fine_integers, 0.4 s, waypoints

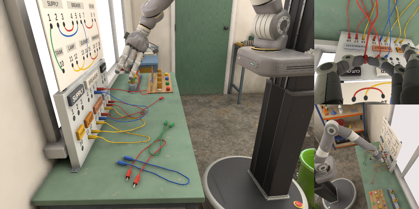R 709 -19 240, 51 12 -85, -7 99 9, 6, tips 0 -18 159, 30 94 176, 0 11 160, -30 94 177. Camera 623 925 479, -5 -91 -41, -100 7 -4
70909,-1923,24028,-638,26009,1444,555,0,-1806,15929,3034,9446,17633,0,1079,16027,-3034,9412,17670

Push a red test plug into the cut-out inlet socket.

75685,-4024,20188,1032,25953,908,0,0,296,14421,3034,9418,17645,0,-1911,13827,-3034,9405,17676
